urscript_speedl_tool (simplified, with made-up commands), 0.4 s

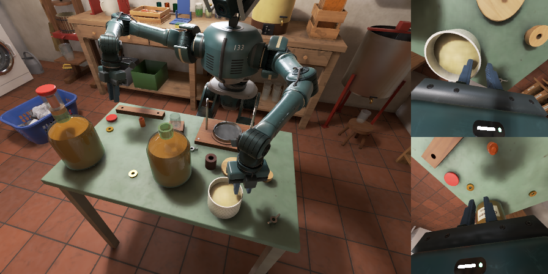R -374 473 724, -14 97 -20, 83 0 -56, 20. L 127 560 348, 0 100 1, 99 0 10, 30. Base. Camera 1400, 1 69 72, 100 -2 0

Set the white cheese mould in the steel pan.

right: speedl(in_tool([0.000, 0.000, 0.000, 0.00, 0.00, 0.00]), a=5)
right: rq_move(209)
left: speedl(in_tool([0.000, 0.000, 0.024, 0.00, 0.00, 0.00]), a=5)
left: rq_move(185)
set_base([0.000, 0.000, 0.000])
